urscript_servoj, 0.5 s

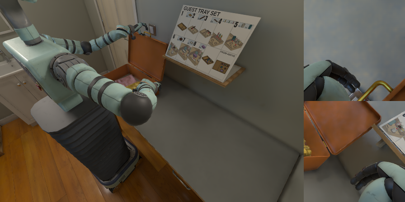R joints -6 93 -28 131 23 -33 79, 347 -343 252, 20 6 -98, 95 24 21, 50, tips 12 8 105, 18 71 106, 3 70 106. L joints 58 14 -34 75 4 -57 68, 685 20 439, 70 -10 -71, -70 10 -71, 30, tips 13 -18 104, 17 -61 105, 4 -61 106. Torso joints 427. Base. Camera -128 -755 836, 50 48 -72, 64 -77 -7
servoj([-0.1100, 1.6169, -0.4967, 2.2917, 0.4010, -0.5673, 1.3769]) # right
rq_move(98) # right
set_thumb([0.012, 0.008, 0.105]) # right
set_index([0.018, 0.071, 0.106]) # right
set_middle([0.003, 0.070, 0.106]) # right
servoj([1.0042, 0.2519, -0.5963, 1.3057, 0.0637, -0.9884, 1.1875]) # left
rq_move(160) # left
set_thumb([0.013, -0.018, 0.104]) # left
set_index([0.017, -0.061, 0.105]) # left
set_middle([0.004, -0.061, 0.106]) # left
set_torso([0.427])
set_base([0.000, 0.000, 0.0000])

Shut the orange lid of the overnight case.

rq_move(97) # right
set_middle([0.003, 0.071, 0.106]) # right
servoj([1.0165, 0.2455, -0.5986, 1.2716, 0.0536, -0.9649, 1.1891]) # left
